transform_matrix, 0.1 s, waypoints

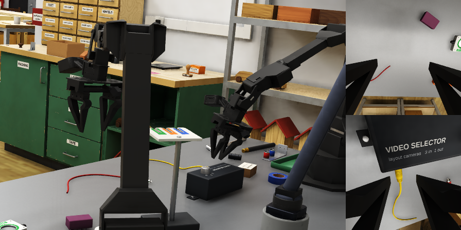R 283 -187 80, 29 23 -93, 12 96 27, 33. L 392 201 189, 3 9 -100, 4 100 9, 66. Camera -430 1136 479, 54 -82 -20, -82 -56 9
right matrix: -0.951 0.115 0.286 0.283 0.183 0.957 0.226 -0.187 -0.247 0.267 -0.931 0.080; gripper: 0.033
left matrix: -0.999 0.037 0.032 0.392 0.039 0.996 0.085 0.201 -0.029 0.086 -0.996 0.189; gripper: 0.066

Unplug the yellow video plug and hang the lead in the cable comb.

right matrix: -0.951 0.122 0.284 0.298 0.190 0.955 0.227 -0.191 -0.243 0.270 -0.932 0.050; gripper: 0.029
left matrix: -0.999 0.034 0.032 0.392 0.037 0.996 0.085 0.201 -0.029 0.086 -0.996 0.189
